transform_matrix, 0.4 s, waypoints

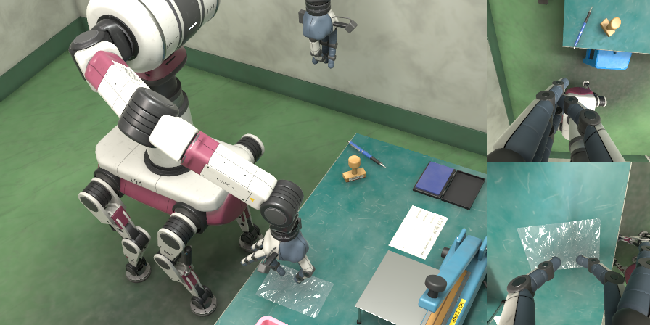R 695 -375 44, -1 0 -100, -100 -3 1, 23, tips 0 -22 144, 23 102 130, 0 19 146, -23 102 130. L 518 119 243, 0 0 -100, 0 -100 0, 0, tips 0 -13 142, 23 -9 156, 0 -26 158, -23 -9 156. Camera 1226 -1113 1268, -46 56 -69, 83 54 -12
right matrix: 0.032 -0.999 -0.012 0.695 -0.999 -0.032 0.004 -0.375 -0.004 0.012 -1.000 0.044; gripper: 0.023; thumb: 0.000 -0.022 0.144; index: 0.023 0.102 0.130; middle: 0.000 0.019 0.146; ring: -0.023 0.102 0.130
left matrix: 1.000 0.000 0.001 0.518 0.000 -1.000 -0.001 0.119 0.001 0.001 -1.000 0.243; gripper: 0.000; thumb: 0.000 -0.013 0.142; index: 0.023 -0.009 0.156; middle: 0.000 -0.026 0.158; ring: -0.023 -0.009 0.156

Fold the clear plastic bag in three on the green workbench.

right matrix: 0.066 -0.998 -0.001 0.703 -0.998 -0.066 0.003 -0.379 -0.003 0.001 -1.000 0.043; gripper: 0.025; index: 0.023 0.102 0.129; middle: 0.000 0.020 0.146; ring: -0.023 0.102 0.129
left matrix: 1.000 -0.001 0.001 0.518 -0.001 -1.000 -0.001 0.119 0.001 0.001 -1.000 0.243; thumb: 0.000 -0.033 0.125; index: 0.023 -0.009 0.155; middle: 0.000 -0.017 0.157; ring: -0.023 -0.009 0.155
